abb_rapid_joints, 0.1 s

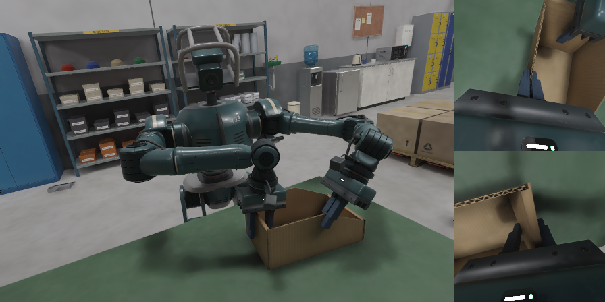R joints 97 9 -92 83 -85 96 72, 461 2 59, 1 -12 -99, 3 -99 13, 34. L joints 84 45 -75 85 -69 77 -50, 527 144 93, 2 -58 -81, -100 -3 -1, 2. Torso joints 254. Base. Camera 962 -172 475, -92 21 -34, 25 96 -10
T_ROB_R: MoveAbsJ [96.8,8.6,-92.3,82.6,-85.5,96.4,72.1], vmax, fine, tool0;
T_ROB_R: g_MoveTo 34.2;
T_ROB_L: MoveAbsJ [84.0,45.2,-75.0,85.4,-68.5,76.7,-49.9], vmax, fine, tool0;
T_ROB_L: g_MoveTo 2.0;
Set_torso [253.7];
Set_base [0.0,0.0,0.0];

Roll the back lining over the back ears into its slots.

T_ROB_R: MoveAbsJ [97.0,8.3,-93.7,82.4,-85.9,98.0,71.9], vmax, fine, tool0;
T_ROB_R: g_MoveTo 24.2;
T_ROB_L: MoveAbsJ [84.1,45.0,-75.2,85.4,-68.9,76.8,-49.6], vmax, fine, tool0;
T_ROB_L: g_MoveTo 0.2;
Set_base [-0.1,-0.1,0.0];
